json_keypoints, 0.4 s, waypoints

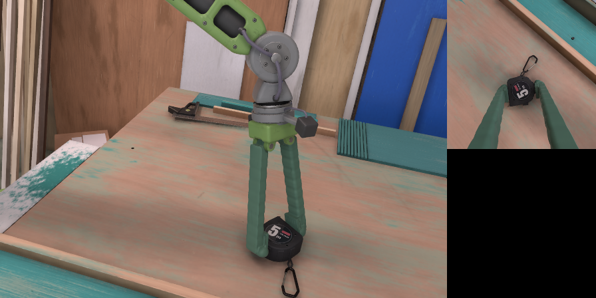R 700 -535 31, 3 -27 -96, -99 -12 0, 73. Camera 320 -922 518, 46 73 -51, 87 -49 9
{"arm": {"points": [696.1, -502.2, 146.9, 745.7, -529.0, 31.3, 653.4, -540.0, 31.6]}}

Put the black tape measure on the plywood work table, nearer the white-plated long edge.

{"arm": {"points": [689.5, -496.7, 185.4, 731.8, -524.5, 69.8, 654.5, -533.7, 70.0]}}
